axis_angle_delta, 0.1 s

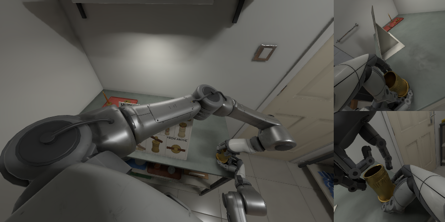R 504 -108 16, 36 77 -53, 90 -43 -1, 37, tips 13 14 134, 16 87 135, 7 48 68, -11 46 60. L 506 -104 92, 0 0 -100, 38 -93 0, 60, tips 12 -12 134, 26 -89 136, 7 -89 136, -11 -43 71. Base. Head 32 47. Camera 122 40 684, 58 36 -73, 53 -85 0

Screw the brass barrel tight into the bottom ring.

right position: 0.0 -0.1 -0.3; rotation: -0.79 -0.60 0.16 0.6; gripper: 2.3; thumb: -0.1 2.7 -0.5; index: 0.3 -2.8 -0.6; middle: 0.0 0.0 0.0; ring: 0.0 0.0 0.0
left position: 0.1 0.1 -0.1; rotation: 0.00 0.00 1.00 27.3; gripper: 6.1; thumb: 0.0 0.0 0.0; index: 0.0 0.0 0.0; middle: 0.0 -0.1 0.0; ring: 0.0 0.0 0.0
base: 0.0 0.0 0.0
